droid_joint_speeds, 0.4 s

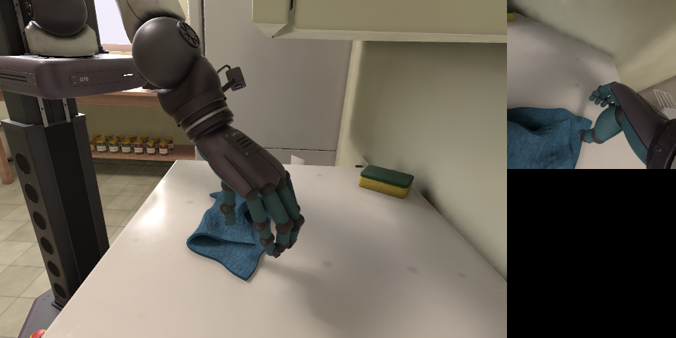R joints 18 57 -4 82 68 17 -79, 663 -167 909, -1 5 -100, 100 -3 -1, 66, tips 15 7 125, 21 87 126, 4 87 126, -13 88 122, -28 90 109. Torso joints 773. Camera 814 -469 1135, -42 82 -39, 88 47 3

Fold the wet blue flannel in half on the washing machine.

[0.31, -0.10, 0.26, 0.33, 0.08, -0.13, -0.45, 0.31, 0.000, 0.000, 0.000, 0.000, 0.000, 0.000, 0.000, 0.000, 0.000, 0.000, 0.000, 0.000, 0.000, 0.000, 0.000, 0.000]
